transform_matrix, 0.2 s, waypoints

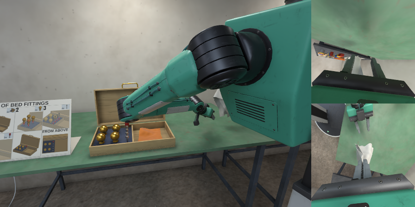R 500 -237 354, 1 -1 -100, 96 29 1, 3. L 494 -141 113, 27 -75 -60, 94 33 1, 46. Base. Camera -212 520 494, 88 -37 -30, -39 -92 -2
right matrix: -0.286 0.958 0.008 0.500 0.958 0.286 -0.008 -0.237 -0.010 0.005 -1.000 0.354; gripper: 0.003
left matrix: -0.189 0.944 0.269 0.494 0.568 0.329 -0.754 -0.141 -0.801 0.011 -0.599 0.113; gripper: 0.046
base: 0.000 0.000 0.000

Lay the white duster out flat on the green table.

right matrix: -0.291 0.957 0.011 0.499 0.957 0.291 -0.012 -0.237 -0.015 0.007 -1.000 0.370; gripper: 0.004
left matrix: -0.203 0.891 0.407 0.487 0.428 0.454 -0.781 -0.178 -0.881 0.016 -0.474 0.114
base: -0.001 0.001 0.000
